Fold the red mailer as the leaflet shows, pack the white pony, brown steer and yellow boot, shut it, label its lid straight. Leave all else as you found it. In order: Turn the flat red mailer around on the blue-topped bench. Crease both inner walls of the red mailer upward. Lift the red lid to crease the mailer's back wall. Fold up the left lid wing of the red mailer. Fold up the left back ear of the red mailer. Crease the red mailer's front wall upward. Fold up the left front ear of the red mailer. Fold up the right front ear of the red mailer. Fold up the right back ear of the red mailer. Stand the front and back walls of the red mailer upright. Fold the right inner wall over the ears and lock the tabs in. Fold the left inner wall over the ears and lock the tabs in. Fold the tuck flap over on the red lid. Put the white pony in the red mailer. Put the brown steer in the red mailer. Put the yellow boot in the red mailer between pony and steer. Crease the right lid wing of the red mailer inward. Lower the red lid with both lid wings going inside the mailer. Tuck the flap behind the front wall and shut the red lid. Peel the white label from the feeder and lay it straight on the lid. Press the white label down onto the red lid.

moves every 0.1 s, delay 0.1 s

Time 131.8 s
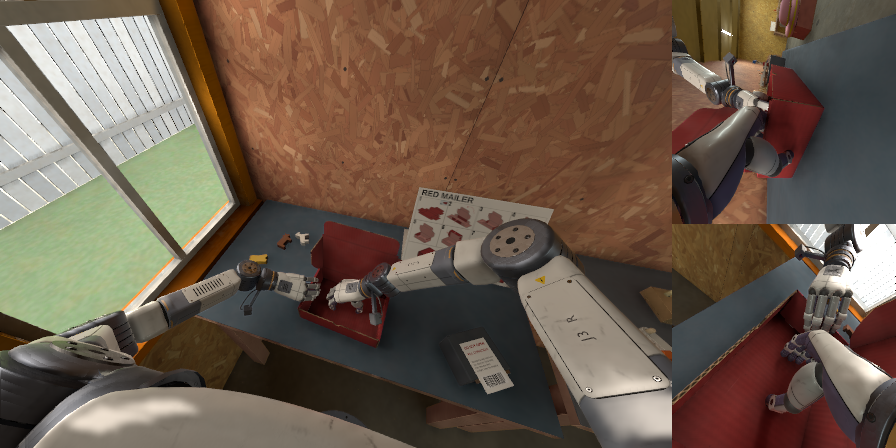C545 R508683330499600500402499521064t515505624i521584625m504585624r488587622l473589609e573570301 L479678344552574542420526553009t515463623i520440624m504439624r488439621l472438609e392610283

L500501501497506493500t507465481i499518493
L499501502496507493500t507463480r501504499
L498500502496508492500t507463480m500504499
L498500502497508491500
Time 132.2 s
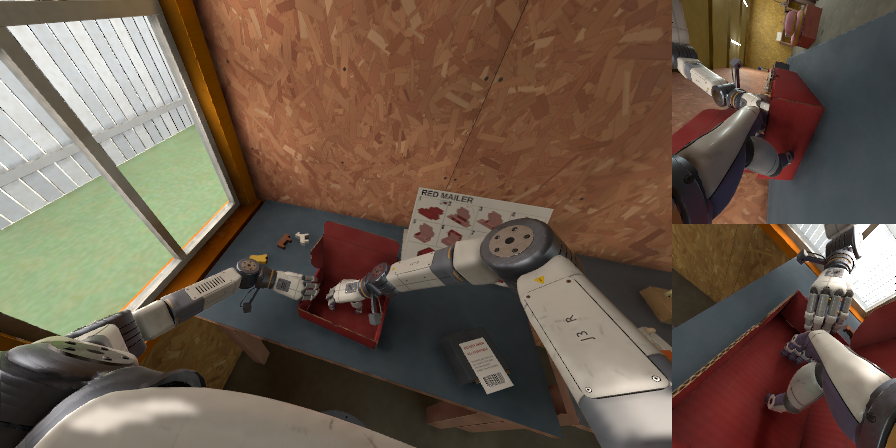C545 R507683330499600500402499521064t518506624i521585625m504585624r488587622l473589609e573570301 L478678345558572537424532557009t515464623i521441624m504441623r488441621l472438609e394612284

hold
L499500500498505494500
hold
hold
L500502500499504497500t507464481i499514495m500502499l501502500
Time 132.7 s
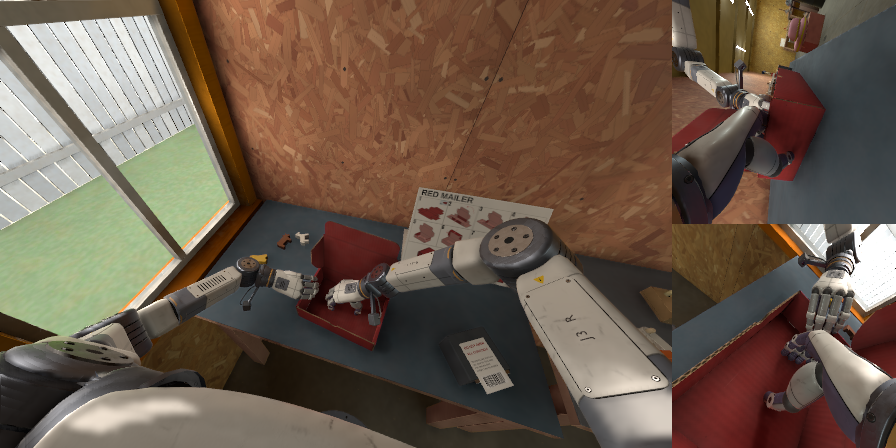C545 R507682330500600500402500521064t520507624i521586625m504586624r488587622l473589609e572570301 L478678345561571535427535558009t515465623i521441624m504441624r488441621l472438609e396613285

L500503500500502500500t506471487i500510497m500499500r500503499
L500505499501501503500t505479492i500506499m500497501r500502499
L501506499502501504500t505485495i500503500m500497501e497496503
L501508499502501505500t505488497i500502500m500500499r500501499
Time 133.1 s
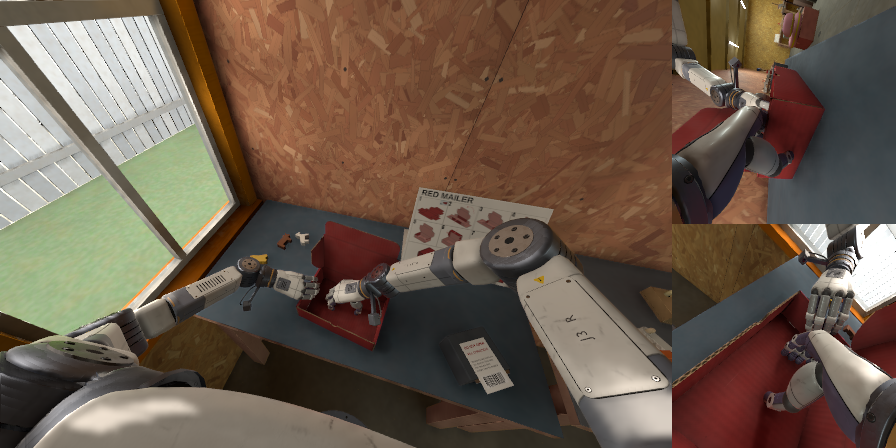C545 R507683330500600500402500521064t520507624i521586625m504586624r488587622l473589609e573570301 L478678345557573538424529558010t515464623i521440624m504439625r488440621l472438609e395612285

L501509500502500505500t504491498i500502500m500501500r500501500
L502511500502498506500t504493498i500502500m501500500
L502511500502498506500t505494499i500502500m500499501l501501500
L502510500501499504500t505496499m500499500
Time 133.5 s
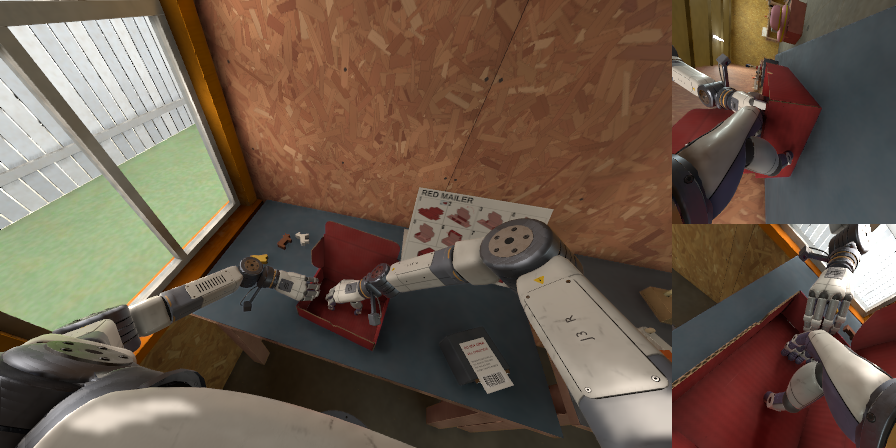C545 R507683330500600500402500521064t519507624i521586625m504586624r488587622l473589609e573570301 L478679345549576542420520557010t513463623i520439625m504438625r488440621l472439609e393609286

Lt505496499i500502499
Lt504497499
hold
Li500501500l499500500
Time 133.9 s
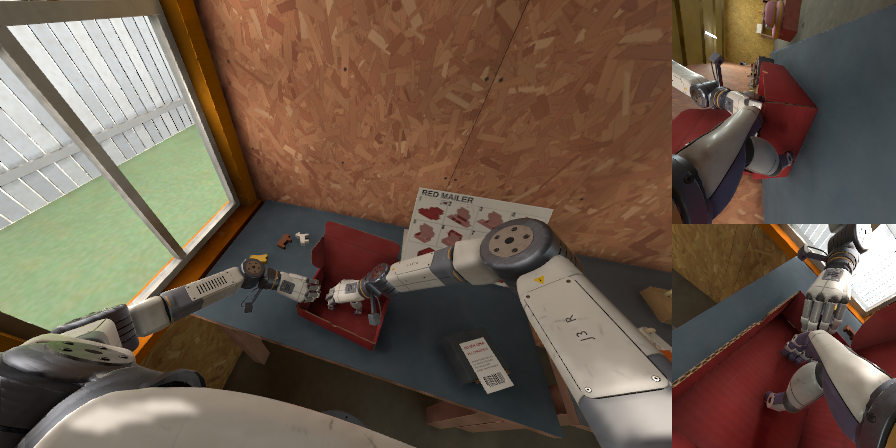C545 R507683330500600500402500521064t519507624i521586625m504586624r488587622l473589609e573570301 L478680345547577543420517557012t514465624i520439625m504438625r488440621l473440609e392609286

L501504502499500499500t505486496i500505499m500502500l500501500
L500503502499500497500t506473489i500512496m500506498r500503499
L500502502498500495500t508462479i499519492m500509496r500505498l500502499
L500501502497500495500i499519492l500503499
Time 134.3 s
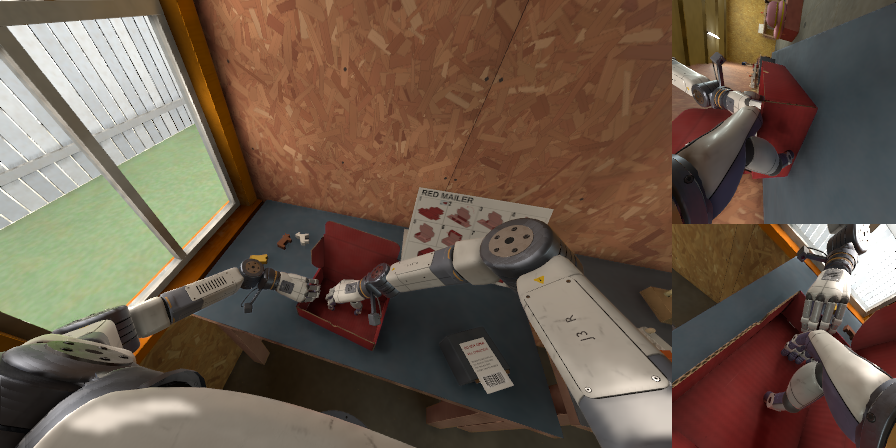C545 R507683330500600500402500521064t519507624i521586625m504586624r488587622l473589609e573570301 L478680345549576543420519557008t515463623i521440625m504440624r488441621l473440610e392609285

L500501502497500494500t507463479i500518493
L500500502497501493500t507466482i501512496m500503499
L500499502t507465481i500512495
L500499502498503495500t508463479i499513495l500504499
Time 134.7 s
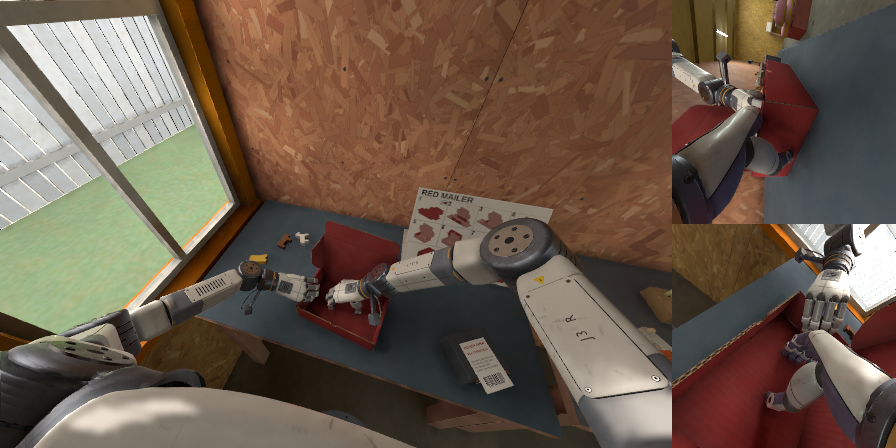C545 R507682330500600500402500521064t520507624i521586625m504586624r488587622l473589609e573570301 L478680345551575543420524554005t514463623i521444624m504442623r487442621l473439609e393610284

hold
hold
hold
L500503501t507468484i499509497m500502500
L500506501t506472487i500507497m501500500r501503499
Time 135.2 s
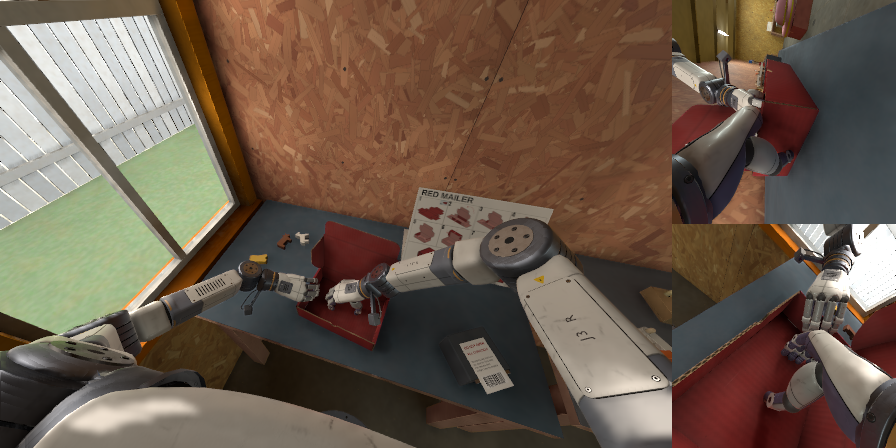C545 R507682330500600500402500522064t520507624i521587625m504586625r488587622l473589609e573570301 L478680345551575543419524554005t515463623i521444624m504442623r487442621l473439609e393611284

L500508501t506475489i500505498m500499500
L500511501t506477491i500503499r500502499l500504499
L500514501t506479492m500499501
L500516501t503482494i500507498m500501500r500501500l500503499
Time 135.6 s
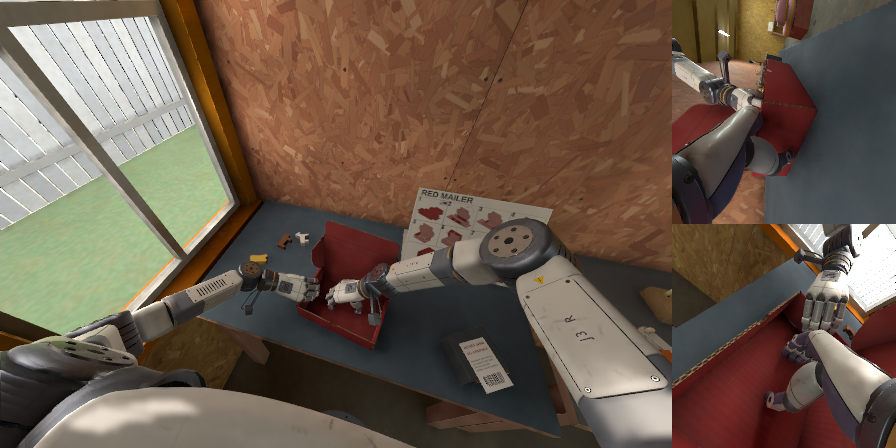C545 R507683331500600500402500522064t519507624i521587625m504587625r488587622l473589609e573570301 L478681346551574543420525554006t513463623i521443624m504441624r488441621l472439609e394611284

L500518501t504483494i500507498
L500521501t504483494i500506498
Ll501502500
L500520502499504497500t505484495i500505498
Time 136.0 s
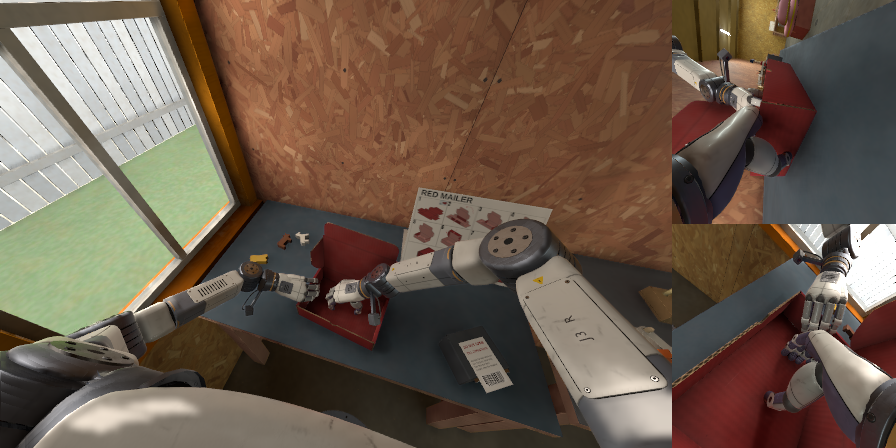C545 R507683331500600501402500522064t519507624i521587625m504587625r488587622l473589609e573571302 L478682346552575542419526553006t511463623i521444624m504442624r488441621l471438609e394612285

hold
hold
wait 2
L499520501t503493498i500502499r500501500l501502500
L500521501t500499500i500500501r500501500l500500501
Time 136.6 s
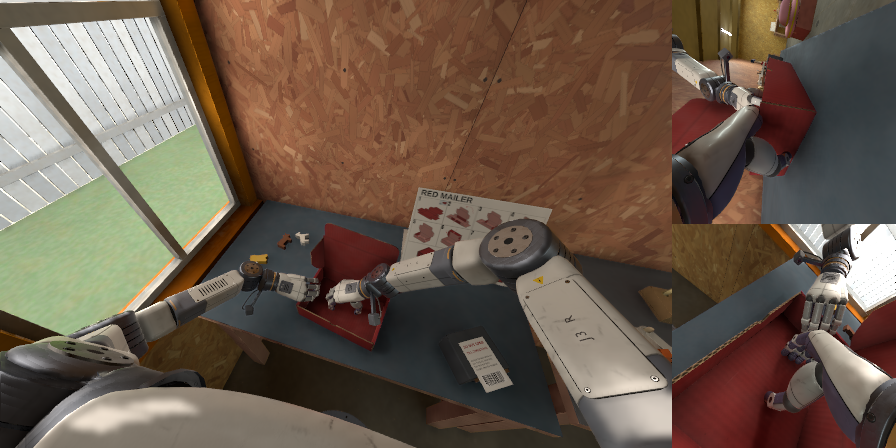C545 R507683331500600501402500522064t519507624i521587625m504587625r488587622l473589609e573571302 L479682346552575541420527553005t510463623i521444624m504442624r488441622l471437610e395612285

Lt500502500i500498500m500498500r500498500l500498500
L499519502t501502500i500497500m500497500r500497500
L499513503503503499500m500497500l500497499
L499506503503503500500
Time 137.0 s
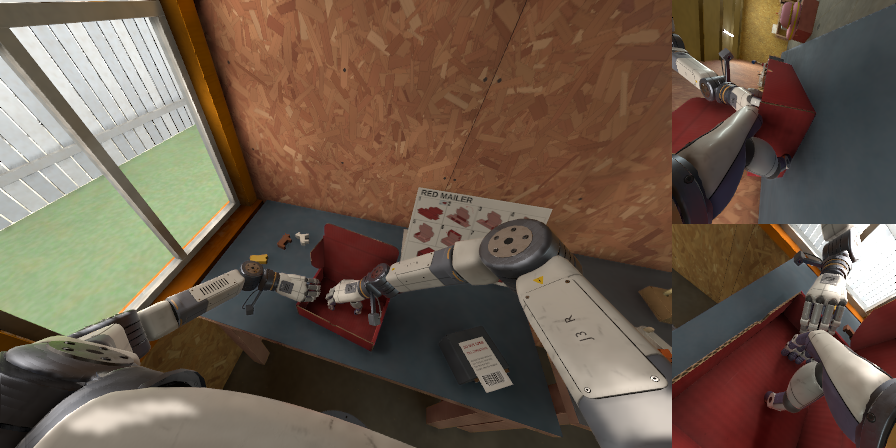C545 R507683331500600500402500522064t519507624i521587625m504587625r488587622l473589609e572570302 L479682345553576538420528553011t508467623i521442624m504440624r487439622l471436610e395613286

L499499504e497496501
L499494504503502499500t502498500
L500494504t502498500
L500496503i500501500
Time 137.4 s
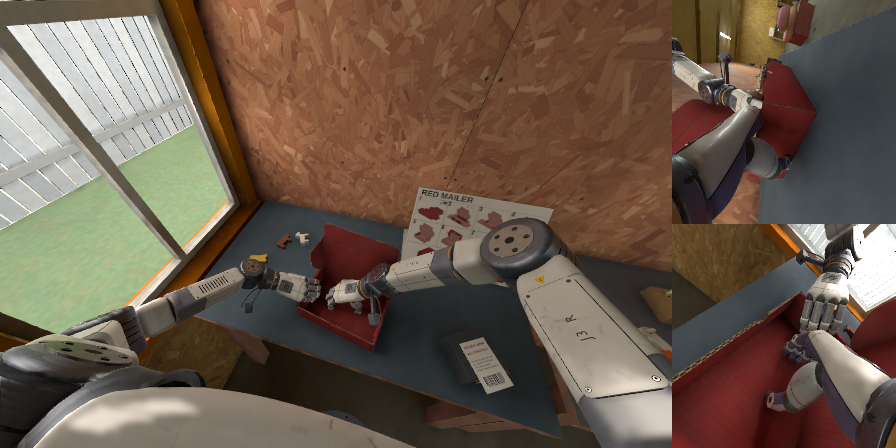C545 R507682330500600500402500521064t519507624i521586625m504586624r488587622l473589609e573570301 L479681344552577538421526556013t510468623i521440624m504439624r487438622l471434610e394610286

hold
Lt500498499
hold
hold
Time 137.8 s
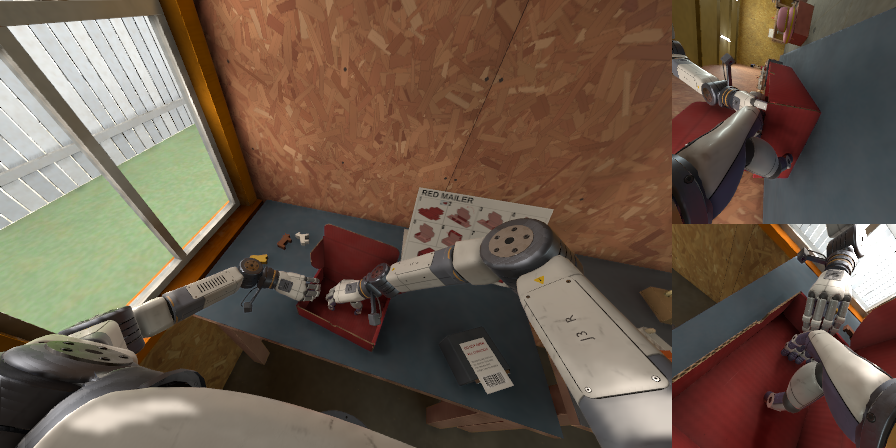C545 R507683330500600500402500521064t519507624i521586625m504586624r488587622l473589609e573570301 L479680345553575539422526556012t511467623i521441624m504439624r487438622l471434610e394610285

hold
L501501502t499498500
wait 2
L501502502
hold
Lt499497499
L501498502500499502500t500511500i500487501m500488501r500486500l500488500
L501491502500498506500t502528500i500474501m500480501r500479500l499477500
L501480502500496510500t504529500m500482501
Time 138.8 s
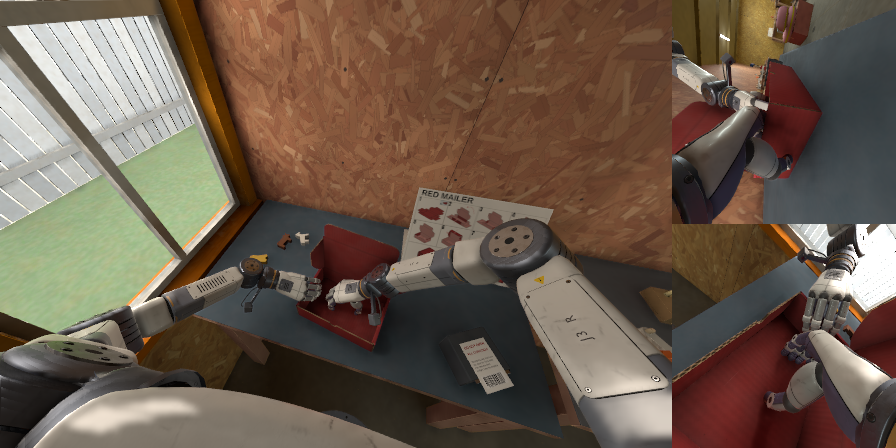C545 R507683330500600500402500521064t519507624i521586625m504586624r488587622l473589609e573570301 L479679345552576539421525556017t510468623i521438625m504436624r487435622l471431610e393610285

L501471503498494512500t504517500i500486500m500486500r500487499l502490499
L501464502494491512500t502504501
L500462501490487510500i500498500
L498464499488482506500r500499500
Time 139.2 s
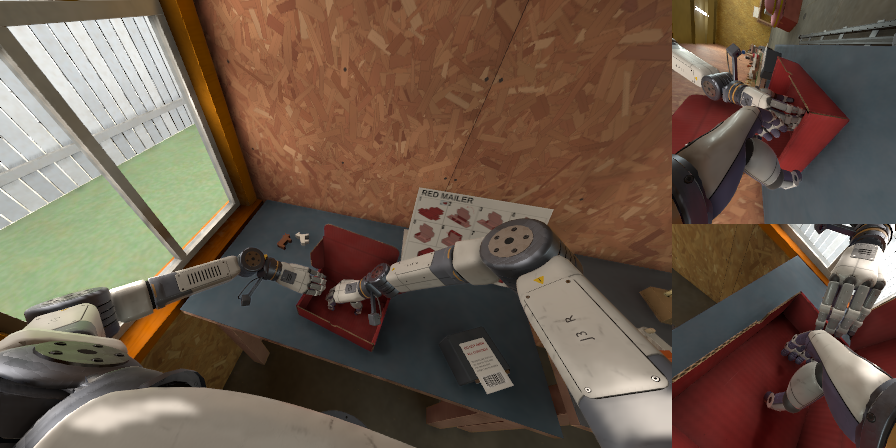C545 R507683330500600500402500521064t519507624i521586625m504586624r488587622l473589609e573570301 L479667345535585540413513547065t514494624i521414625m504414625r487413621l472411609e386599290

L496468497486477500500e482468502
L494472495486473496500
L493474495485471494500
L495475495486471493500e484479489
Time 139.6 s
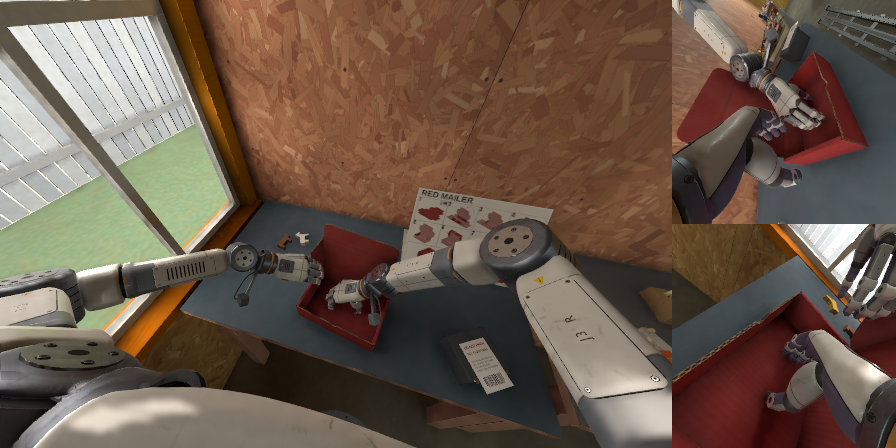C545 R507683330500600500402500521064t519507624i521586625m504586624r488587622l473589609e573570301 L476656343524591535404517520065t514493625i521414625m504414625r487413621l473411609e379586292

L496475495487472493500e487491482
L502475496491473490500e490506474
L509475497496474487500e495524465
L517475498502476483500e505546454
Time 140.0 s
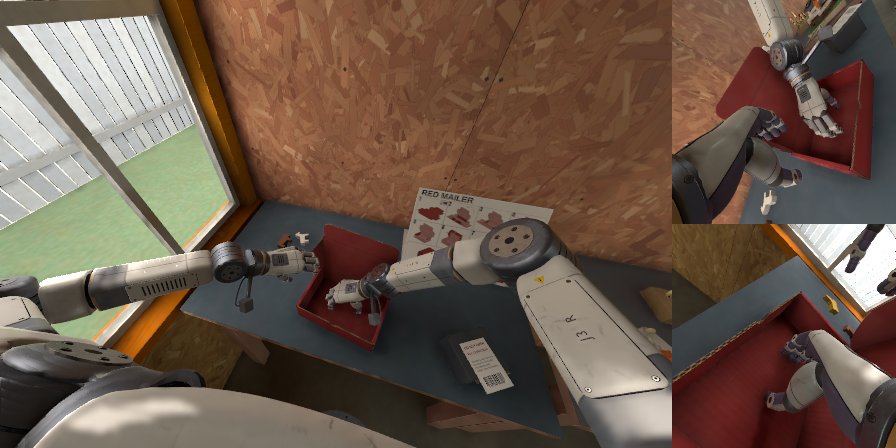C545 R507683330500600500402500521064t519507624i521586625m504586624r488587622l473589609e573570301 L475643339522593529408529475065t514493625i521414625m504414625r487413621l473411609e374582285

L521474500507477481500e521569439
L521475502509478481500e539580429
L522476502509477481500e558580425
L523476501509477482500
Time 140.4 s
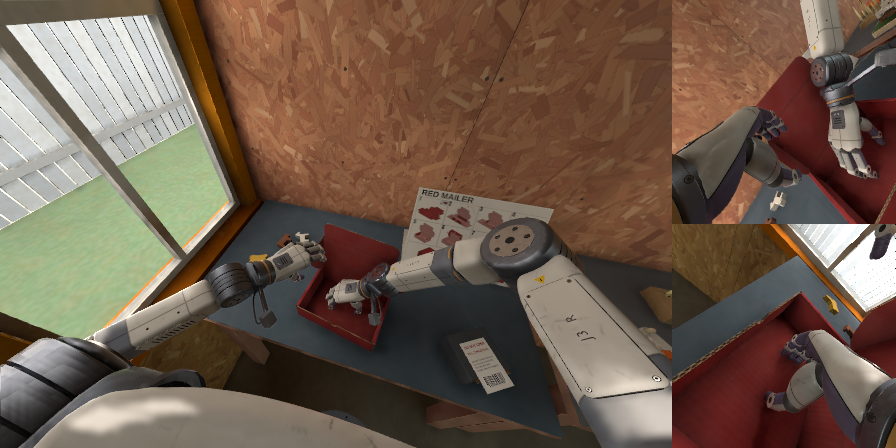C545 R507682330500600500402500521064t519507624i521586625m504586624r488587622l473589609e573570301 L483633339533585542426551456065t514493625i521414625m504414625r487413621l473411609e381605263

L525476501510478482500
L525478503511479481500
L525482510514482481500
L524488519517487482500
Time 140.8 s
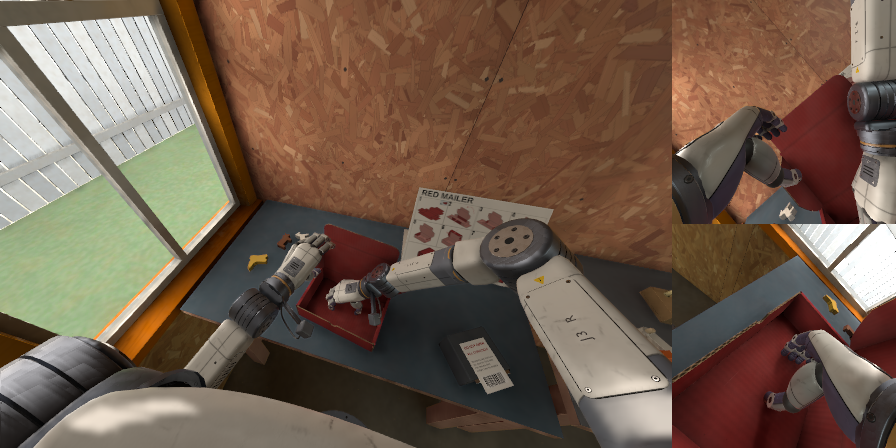C545 R507683330500600500402500521064t519507624i521586625m504586625r488587622l473589609e573570301 L493622339537566565462575446065t514493625i521414625m504414625r487413621l473411609e412629236

L523496530522493484500
L519502534523498487500
L511504524515500492500
L504502511
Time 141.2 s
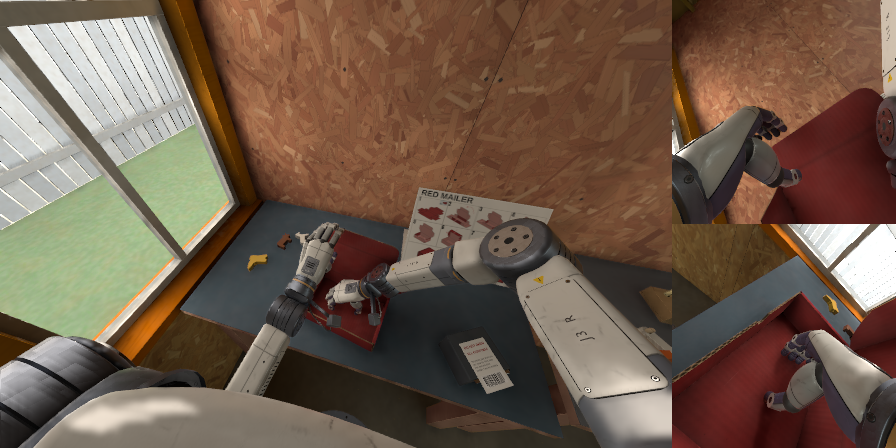C545 R507683330500600500402500521064t519507624i521586625m504586625r488587622l473589609e572570301 L501619349540540582482592465065t514493625i521414625m504414625r487413621l473411609e437634231

hold
L501501502500500500500
hold
L501502503
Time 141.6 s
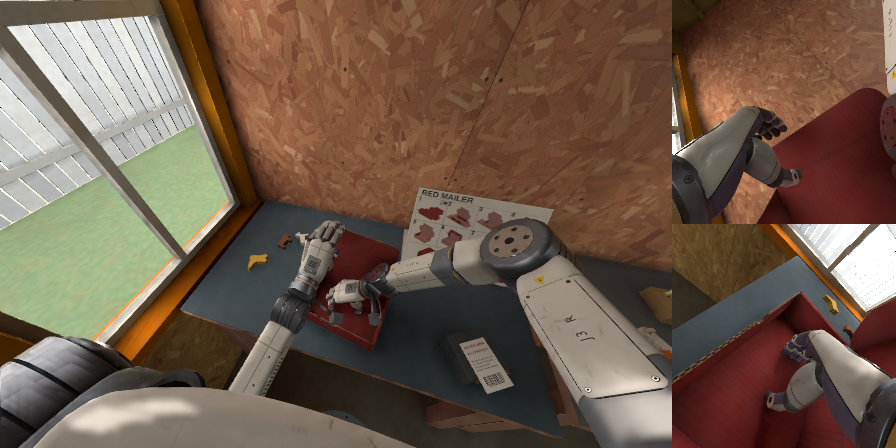C545 R507683330500600500402500521064t519507624i521586625m504586624r488587622l473589609e573570301 L502619351542534584484594470065t514493625i521414625m504414625r487413621l473411609e439635233

hold
hold
R503499499
R503487498500501500500
R505484496500507500500
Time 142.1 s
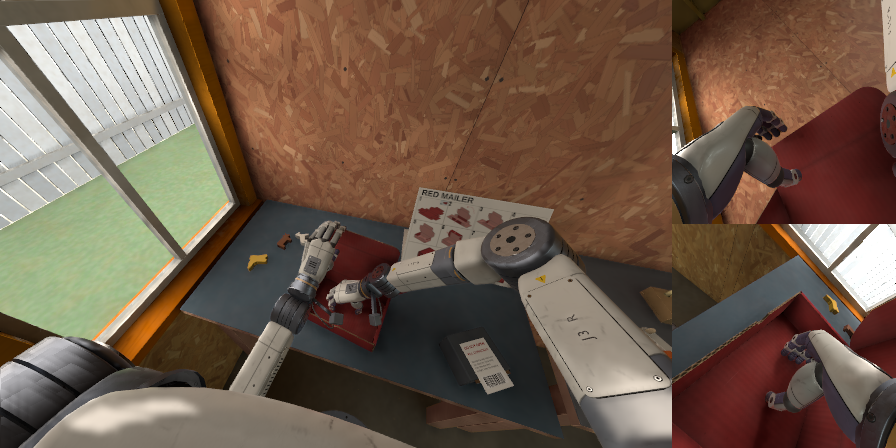C546 R508682329500600500402500521063t516508624i521586625m504587625r488587622l473589609e573569300 L502619350542534584484594470065t514493625i521414625m504414625r487413621l473411609e439635232

R509488494500515500500t500499500i500501500
R512494490500519500500t500499500
R513496491500519500500
R516501490500512500500
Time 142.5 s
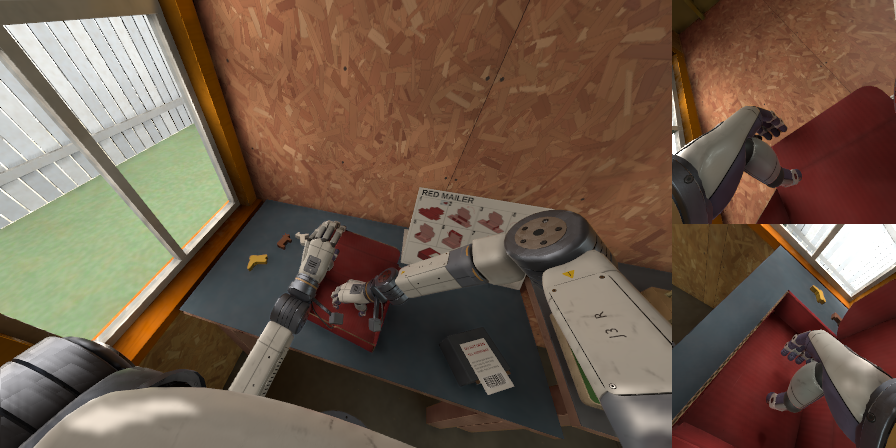C546 R511677327500600500408500540064t515508624i521587625m504587626r488587622l473589609e580565299 L502619350542534584484594470065t514493625i521414625m504414625r487413621l473411609e439635232

R518505490500505500500
R513511492
R506515496
R500518498
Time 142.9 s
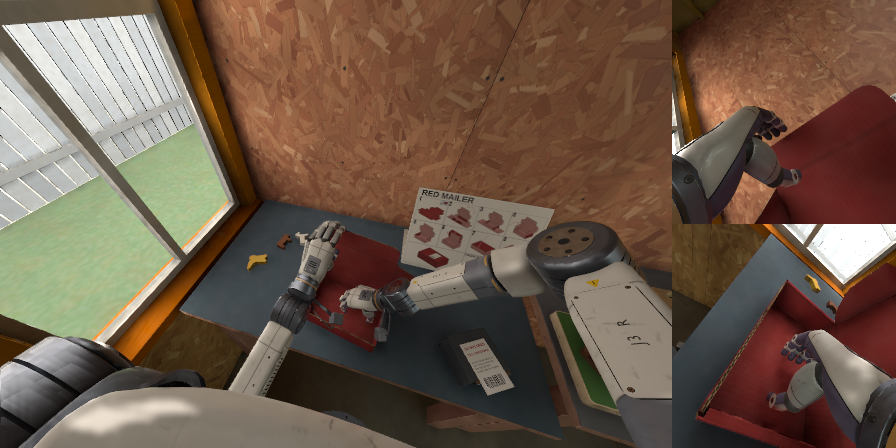C546 R517680323500600500412500547064t515507624i521587625m504587626r488587622l473589609e587567295 L502619350542534584484594469065t514493625i521414625m504414625r487413621l473411609e439635231

R499516500
R500511500
hold
Rm500503501
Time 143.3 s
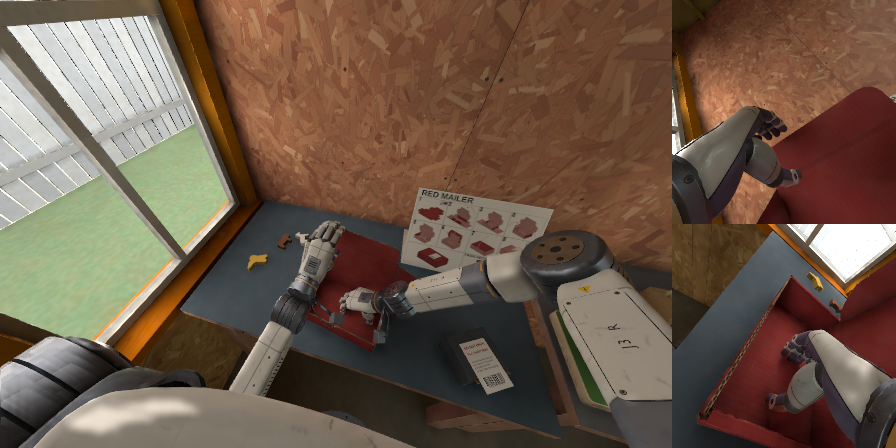C545 R517683324500600501412500547064t515506624i521587625m504584625r488587622l473589609e587571296 L502619351542534584484594470065t514493625i521414625m504414625r487413621l473411609e439635232

Ri500500501m500504501
Rt500502501
L502501505
R501511499m500504501 L506501511
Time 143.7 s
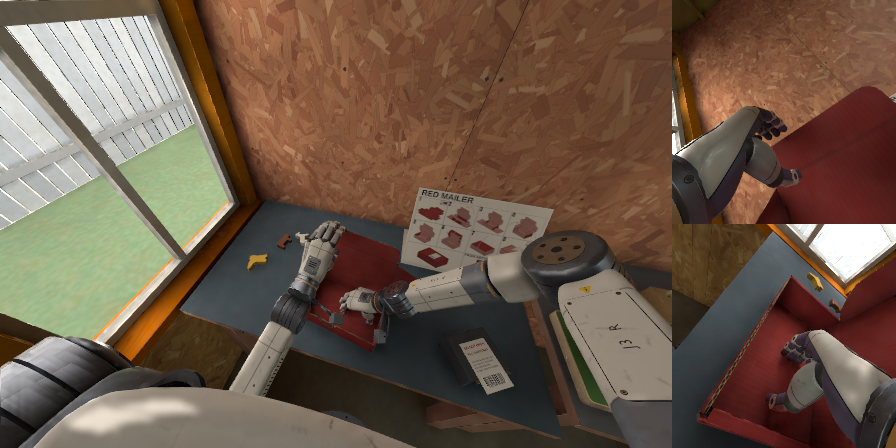C545 R517683324499600500412499547064t515506624i521587626m504585625r488587622l473589609e587571295 L502619351542534584484594470065t514493625i521414625m504414625r487413621l473411609e439635232

Rm500504501 L509502517499501500500
L510503518
Rt500502500m500505501 L508506514
L504509508
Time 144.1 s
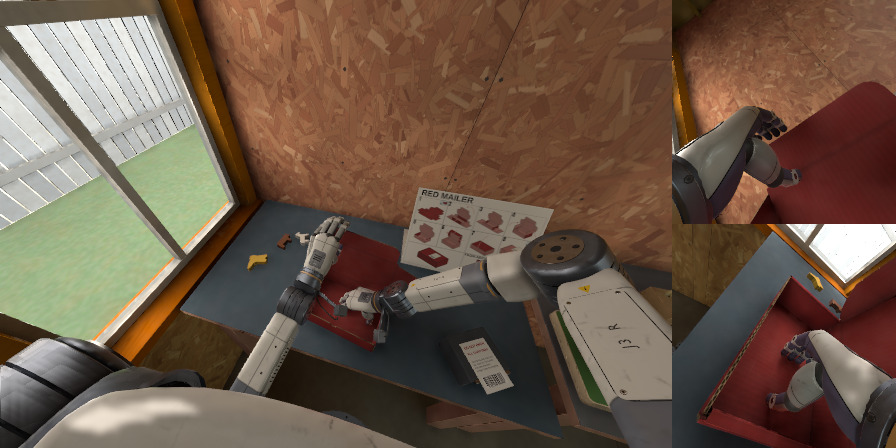C545 R516682324500600500412500547065t515506625i521586626m504586625r488587622l473589609e587571295 L505620356543535584484594469065t514493625i521414625m504414625r487413621l473411609e441636237

Rt500503500 L501511504t501500500
L500512503
L501512504503501498500
L502510505508501496500
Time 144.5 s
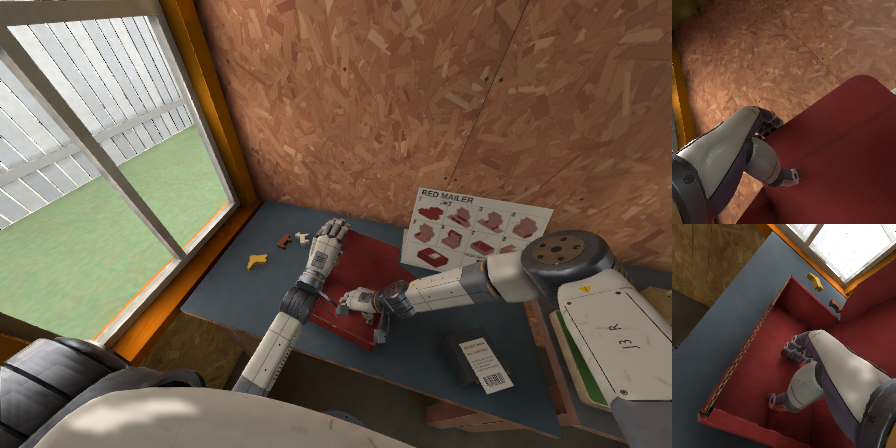C545 R517683324499600500412499547065t515506624i521587626m504586625r488587622l473589609e587571296 L506623357543534584484594469064t515493625i521413625m504414625r487413621l473411609e442637239

Ri500500499m500505501 L503509508510500494500
L504509511509500495500l500501500
Rt500503501 L506510514508500495500
L507512515507500496500i500504500
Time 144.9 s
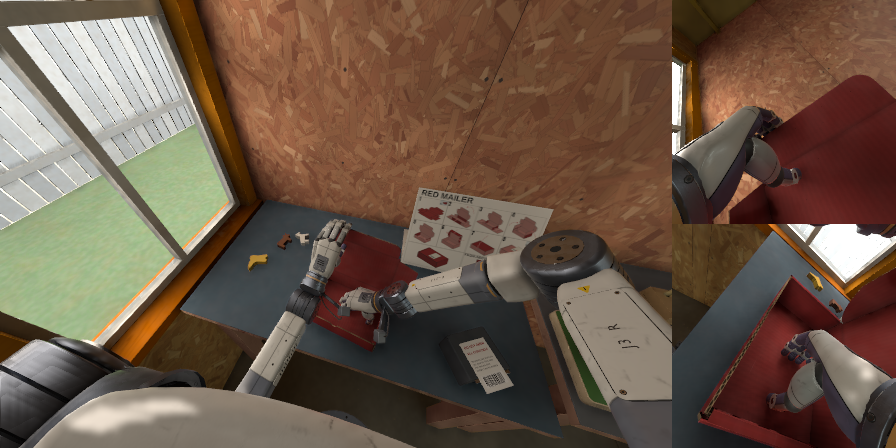C545 R517683324500600501412500547065t515507624i521587625m504586625r488587622l473589609e587571296 L507625359545521587490598482064t515492624i521411625m504414625r487412621l472410609e444637242

Ri500500501m500505502 L507514515506500497500
Rm500506502 L506517514505500498500t501503500r500502500
L504522509501500499500t501505500i499505501l500502501
L500527501497499501500t501507500i499506501
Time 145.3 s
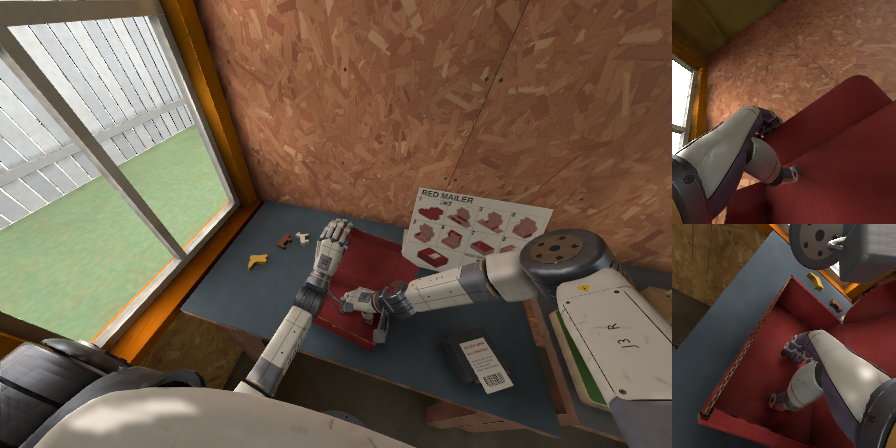C545 R517683324500600501412500547064t515507625i521587626m504586625r488587622l473589609e587571296 L509628364546512588494599490062t515489624i521410625m504414625r487411621l472409608e448638248

Rt500503500 L495530493493500503500l501504501
L492530488491500504500t500501500i500510501r501505501l501505501
L491527485491500504500t499499500i500509500
L491524484491500504500i500507500l500503501
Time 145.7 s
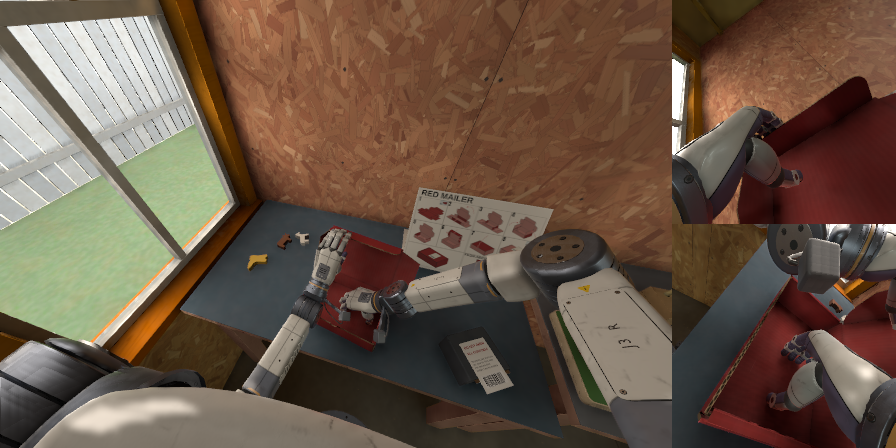C545 R516682324500600501412500547064t515507625i521587626m504586625r488587622l473589609e587571296 L508636360545519587491598483068t516495624i521412626m504413625r487412622l472410609e446637245

Ri500500499m500507501 L490524483491500505500m500501501
L491525485491500505500t500499500l500499500
L493522489493500504500r500501499
Rt501503499 L497514496495500502500m500502500r500499499
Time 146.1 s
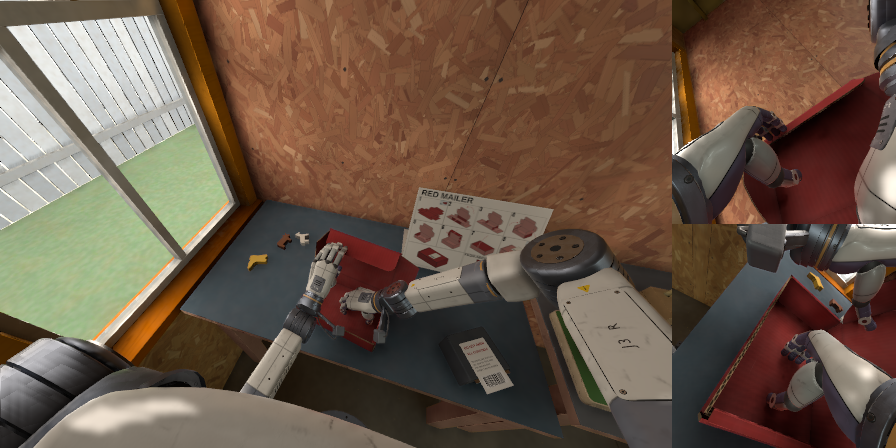C545 R517683324500600501412500547064t515507625i521586625m504587625r488587622l473589609e587571296 L504645353544532584486595472067t515494624i521413626m504411626r488415622l473412609e442636237

Ri500500501 Li500506499m500504499l500499500
Lm500505499r500498500
Li500504499
Rt500503501m500506502 Li500503500m500504500
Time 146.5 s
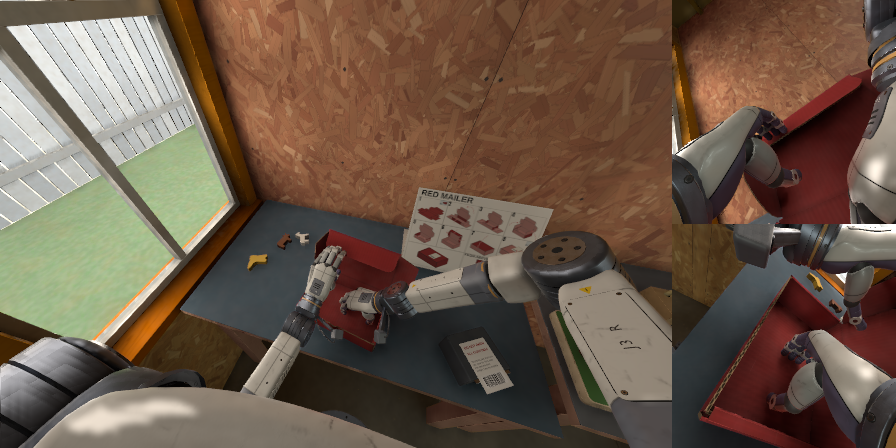C545 R517683324499600501412499547065t515507624i521587625m504587625r488587622l473589609e588572295 L503647352543534584485594470065t515493624i521416625m504412625r488414621l473411609e441636235

L499504502i500502500m500504500
Li500501501m500505500
hold
R500501502500500500500 L500502502500500500500i500500501
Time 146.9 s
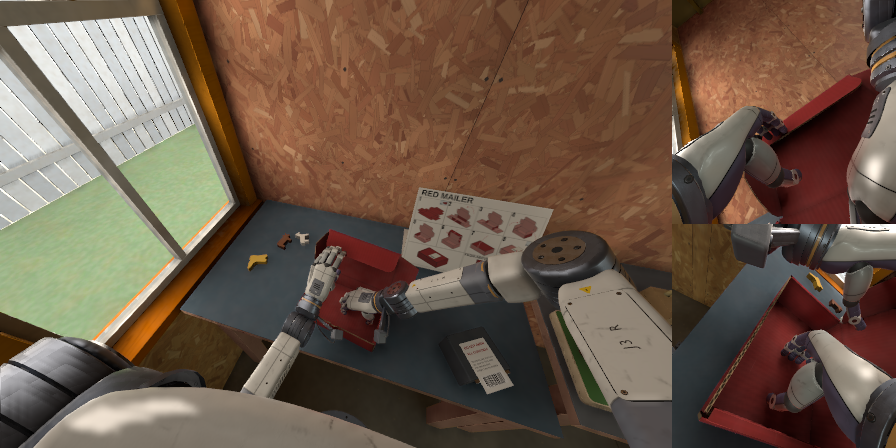C545 R517683324500600501412499547064t515507624i521586626m504586625r488587622l473589609e588572296 L503647351543534584485594470064t515493624i521416625m504413625r488413621l473411609e441636235

hold
Rt500501500 Li501500500
Rt500498500 L500501501m501504499
Rm500501500 Li500500499
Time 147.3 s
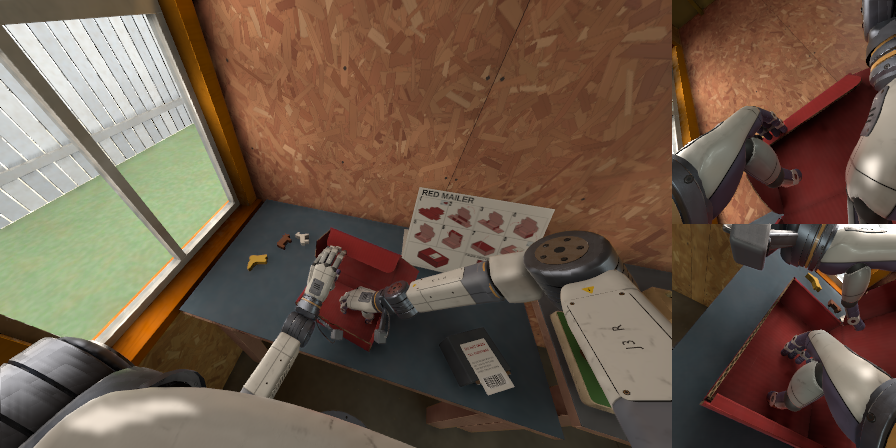C546 R517682324499600501412499547064t515509624i521587626m504591626r488587622l473589609e588571294 L503646351544533584485594470064t515493624i521415626m504414625r488413621l473411609e441636234

Rm500499500 Lm501503499
Lm500502500
Rm500498500 Li500499500
R501507498499500499500m500497500 L498496495497499502500
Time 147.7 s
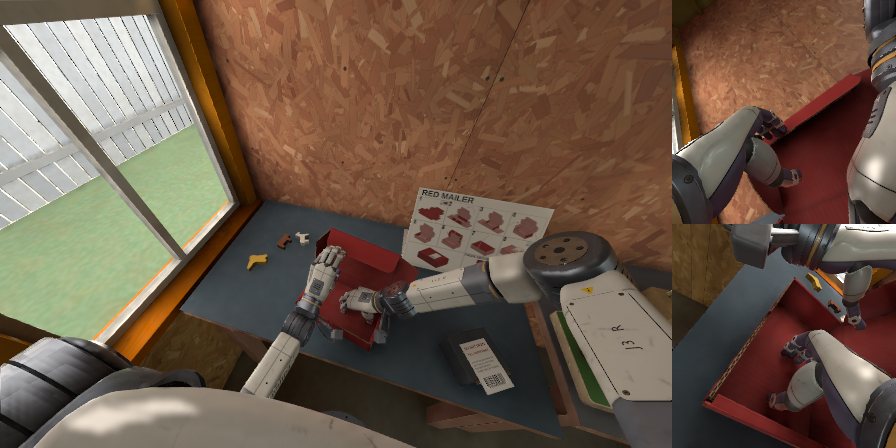C546 R517682324499600501412499547066t515507624i521587626m504591626r488587622l473589609e588572294 L503646351544533584485594470064t515493624i521414625m505415625r488413621l473411609e441636234

R502512496498500499500m500496500 L495489489495499503500m500502500
R503513495m501496500 L493482485494499503500
Rm501495500 L493481485494499503500
Rm501494500 L493480485493499503500
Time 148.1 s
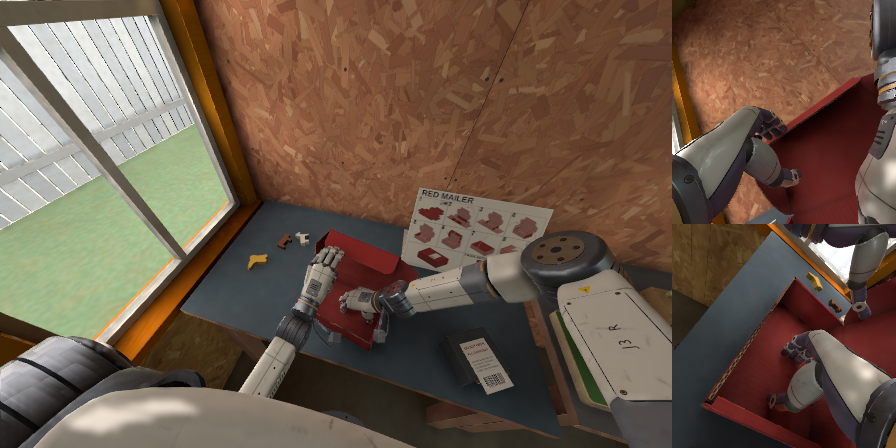C545 R517683324500600501412499547067t514507624i521587626m503590625r488587622l473589609e588572296 L501642347541540582482592465065t515493624i521414625m504415625r488413621l473411609e440634230

Rm501494500 L493480485492499504500m500501500
R503513496 L493480485491500504500m500500501
Rm501494500 L493480485491500505500
Rt502500500 L494479488488500506500m499499500
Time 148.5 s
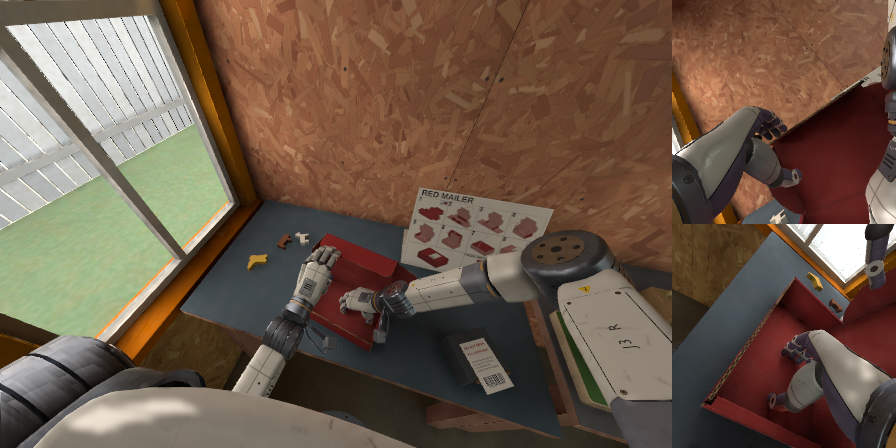C545 R516683324500600500412499547065t514507624i521587626m504588625r488587622l473589609e587571295 L498634340538551577478586454065t515493624i521414625m504415626r488413621l473411609e435631221

R503512496i501499499 L494477490486500507500m500499500
R504497493499501499500m500497501 L486485494487500506500
R504476489499503499500 L476498497489500505500
R502457487500506500500i500500501m500499501 L468506499491500504500
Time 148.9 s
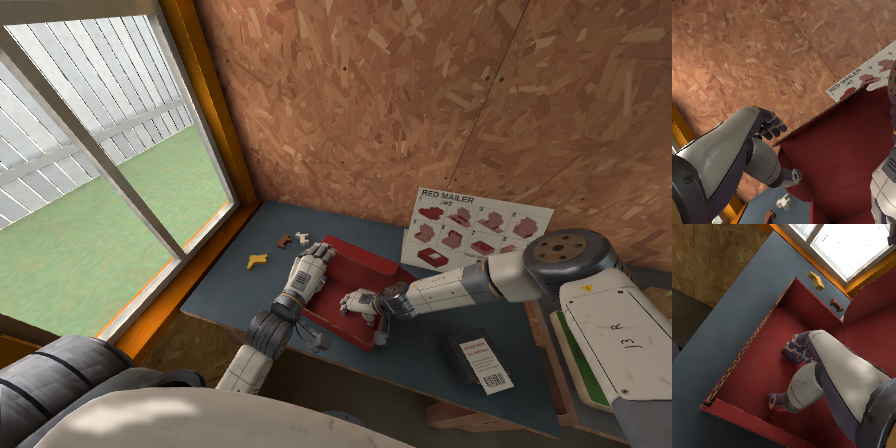C546 R517682322500600500412500548064t515507624i521586625m505585625r488587622l473589609e588571295 L494627335534565569471576442065t515493624i521414625m504414626r488413621l473411609e430629219

R500448484500509500500t499500500m500502500 L466507499493500503500
R505455481502512502500m500503499e531478486 L468508502494499503500
R513463482504514504500e545496474 L471510508494498503500
R523473482506516507500e554516461 L475511516494497503500
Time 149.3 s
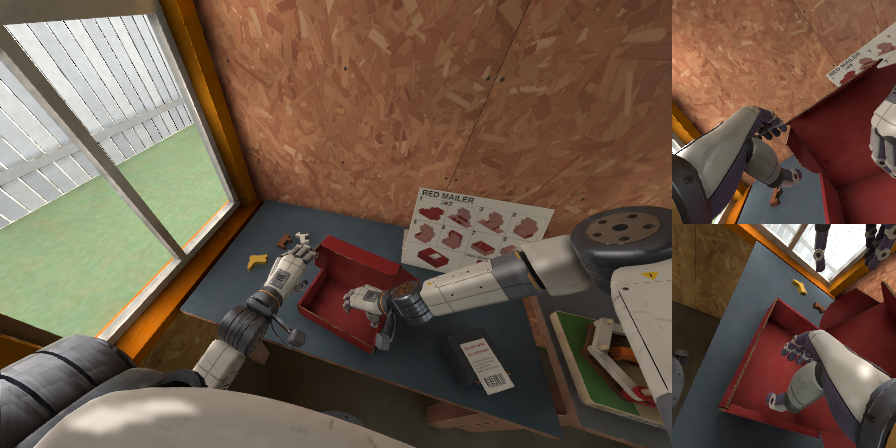C546 R518665316500600501418499557064t515507624i521587626m504585625r488587622l473589609e596558293 L482630335530573561468568434065t515493624i521414625m504414626r488413621l473411609e417626221

R529480483508517508500 L478512521495496502500
R531483483509518509500 L478513522496496502500
R530483482510519509500 L477514522496496502500
R530484482510519508500e538526439 L477513522496496502500
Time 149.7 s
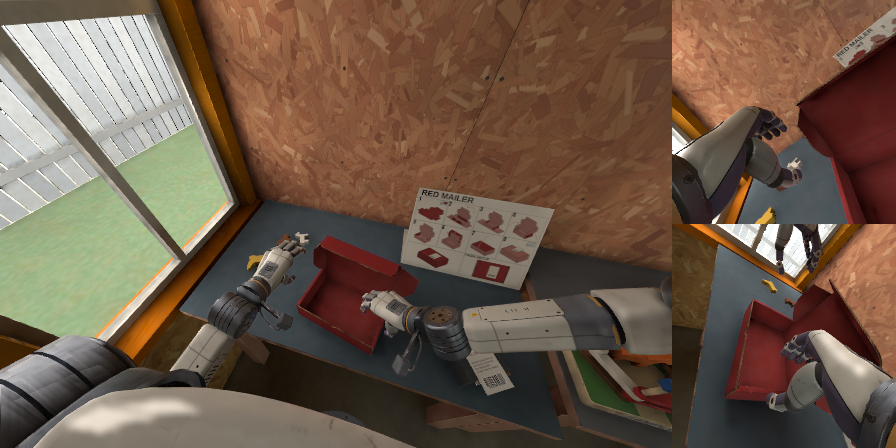C546 R527655309491599512434485574064t515507624i521587626m504586625r488587622l473589609e617566274 L471635342526578557469562428065t515493624i521414625m504414626r488413621l473411609e410626227

R531485483511519508500e531521440 L477513523496496502500
R533488488511519507500 L477513523496496502500
R535492491511519505500 L478513522495496502500
R537494493510519503500 L477513522495496502500
